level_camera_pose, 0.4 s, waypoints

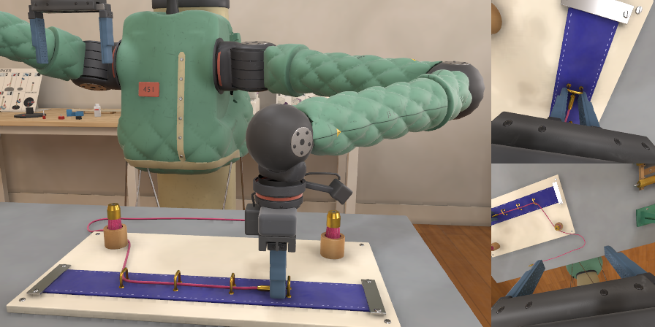R -293 -7 787, 0 100 0, -98 0 18, 110. L 44 307 573, 0 100 0, -11 0 -99, 20. Camera 334, 0 23 97, 100 0 0
R427498447500600500402500518110 L511577393500600500489500401020

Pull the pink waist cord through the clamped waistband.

L498577395500600500488500401020
